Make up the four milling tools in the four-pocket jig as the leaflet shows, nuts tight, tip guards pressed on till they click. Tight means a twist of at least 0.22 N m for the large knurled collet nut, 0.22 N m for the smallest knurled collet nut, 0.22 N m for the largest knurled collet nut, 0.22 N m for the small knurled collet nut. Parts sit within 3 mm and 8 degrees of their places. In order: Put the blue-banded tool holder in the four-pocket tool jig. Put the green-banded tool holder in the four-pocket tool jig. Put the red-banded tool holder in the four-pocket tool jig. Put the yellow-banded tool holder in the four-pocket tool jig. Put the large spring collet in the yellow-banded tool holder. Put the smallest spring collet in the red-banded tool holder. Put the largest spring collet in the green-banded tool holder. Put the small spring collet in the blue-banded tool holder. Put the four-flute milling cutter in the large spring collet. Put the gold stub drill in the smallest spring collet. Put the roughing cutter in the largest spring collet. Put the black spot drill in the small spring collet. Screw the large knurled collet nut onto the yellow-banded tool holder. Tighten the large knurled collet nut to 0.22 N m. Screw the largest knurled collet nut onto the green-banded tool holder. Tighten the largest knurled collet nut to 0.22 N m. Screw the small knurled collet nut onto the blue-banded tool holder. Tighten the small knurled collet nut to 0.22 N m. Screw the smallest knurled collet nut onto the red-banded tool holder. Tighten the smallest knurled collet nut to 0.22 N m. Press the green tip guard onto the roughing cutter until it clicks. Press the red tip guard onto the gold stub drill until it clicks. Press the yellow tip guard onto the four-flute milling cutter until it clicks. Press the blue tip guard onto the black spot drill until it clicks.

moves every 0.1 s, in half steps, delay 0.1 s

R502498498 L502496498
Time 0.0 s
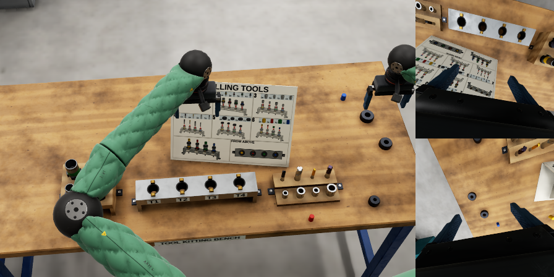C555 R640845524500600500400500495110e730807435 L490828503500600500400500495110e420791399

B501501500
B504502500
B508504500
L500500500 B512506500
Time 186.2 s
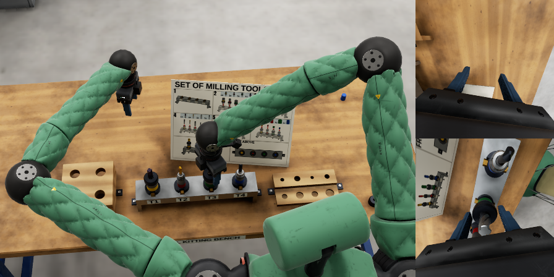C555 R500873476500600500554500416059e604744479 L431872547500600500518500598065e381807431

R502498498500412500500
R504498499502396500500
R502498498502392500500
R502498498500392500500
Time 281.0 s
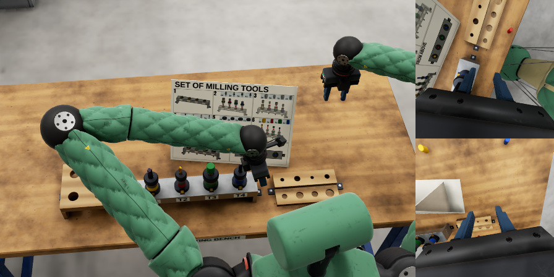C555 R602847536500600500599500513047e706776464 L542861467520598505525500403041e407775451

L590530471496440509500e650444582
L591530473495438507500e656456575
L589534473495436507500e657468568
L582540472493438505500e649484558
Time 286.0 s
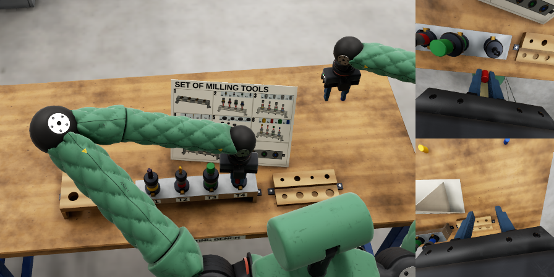C555 R602847536500600500599500513047e706776464 L518862466501600500600499497015e407761439

L407450515e423542415
L408452517e425564426
L408454517e429580436
L406464518e442572438
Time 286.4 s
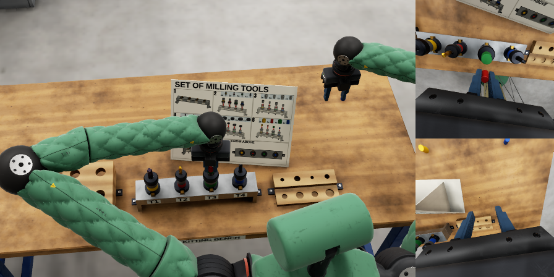C555 R602847535500600500599500513047e706776464 L498851470501600500600499496015e387772418

L408472519e454560439
L423498514e467552455
L441522511e473556475
L467530508e484550499
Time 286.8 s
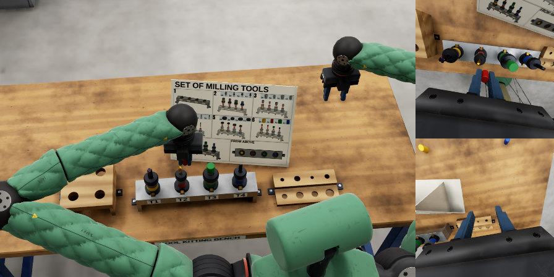C555 R602847535500600500599500513047e706776464 L479849473501600500600499496015e375787403

L488530502e494532511
L500516500
hold
L504496497
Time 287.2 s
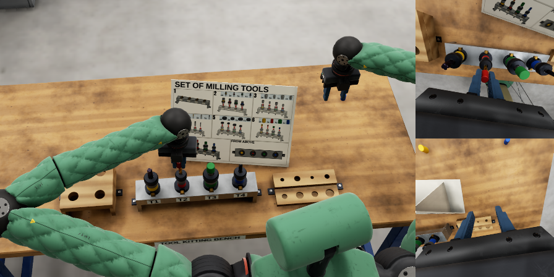C555 R602847536500600500599500513047e706776464 L476854474500600500600500497015e373795402

hold
hold
hold
L504498499
L506496499
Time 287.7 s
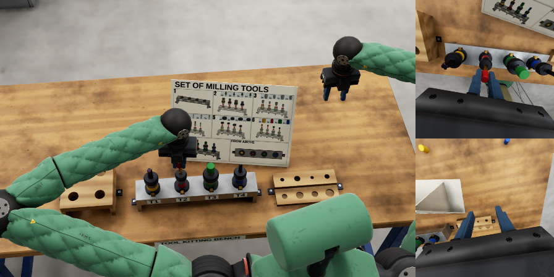C555 R602847536500600500599500513047e706776464 L476854474500600500600500497015e373795402

hold
hold
hold
L502500498
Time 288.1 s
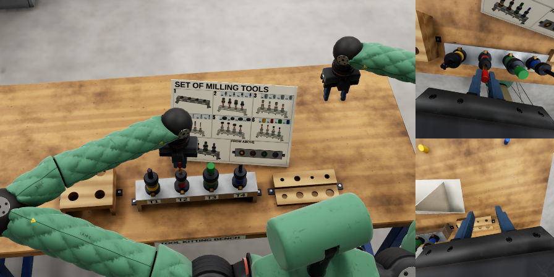C555 R602847536500600500599500513047e706776464 L476854474500600500600500497015e373795402

L502504498
L504506497
L504508497
L502508498
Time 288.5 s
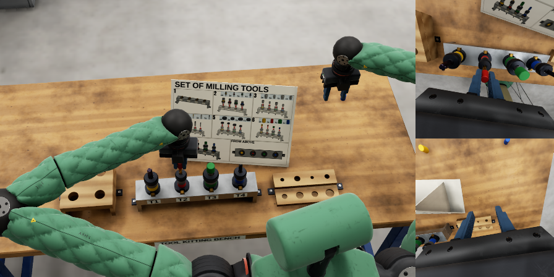C555 R602847536500600500599500513047e706776464 L476856474500600500600500497015e373795403

L502508498
L502506498
L502506498
L502506498
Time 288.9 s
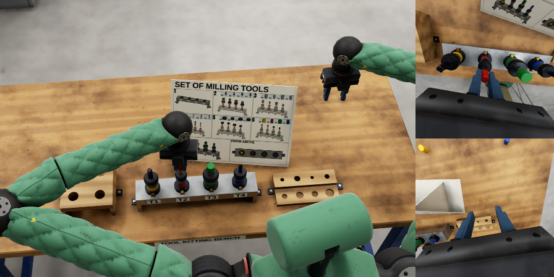C555 R602847536500600500599500513047e706776464 L476858474500600500600500497015e373796403

L502508498
L502508498
L502506498
L504506497
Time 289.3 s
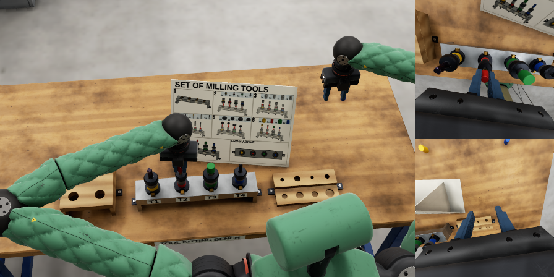C555 R602847536500600500599500513047e706776464 L476860474500600500600500497015e372797403

L504508497
L502512498
L502516498
L502518498
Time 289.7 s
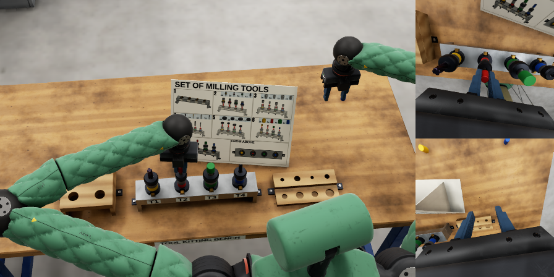C555 R602847535500600500599500513047e706776464 L476861474500600501600500497015e372797403

L502498500
hold
L502498498
hold
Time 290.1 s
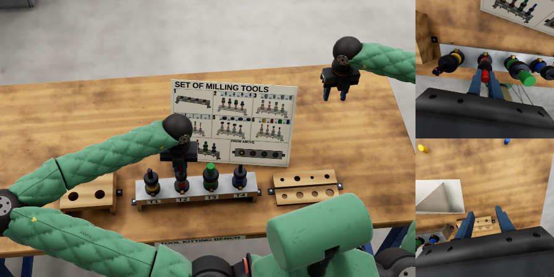C555 R602847536500600500599500513047e706776465 L476861475500600500600500497015e372797404

hold
hold
hold
R491510518 L502496498500500500516
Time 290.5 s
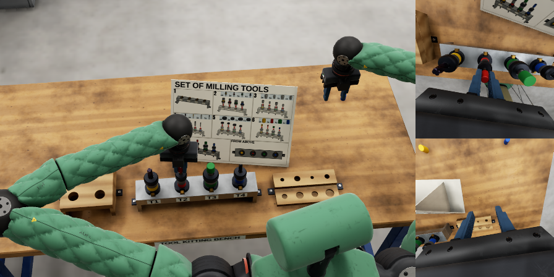C555 R602847536500600500599500513047e706776464 L476861474500600500600500497015e372797403

R481522538 L502492498
R468534557 L502470498
R459540567 L500446500500500500521
R456542569e428518562 L489442508
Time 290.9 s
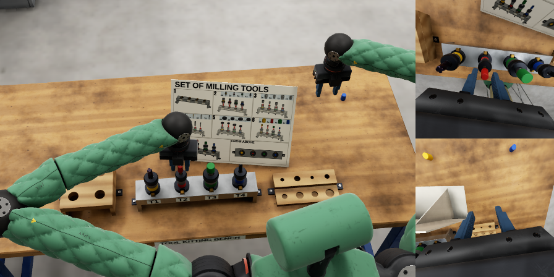C555 R596853546500600500599500513047e700778471 L476857474500600501600500497041e372797403

R454542570 L478450522500500500515
R448544569 L455476543e500500500
R443546567 L436506563e498508502
R441546564 L428524570e497516505
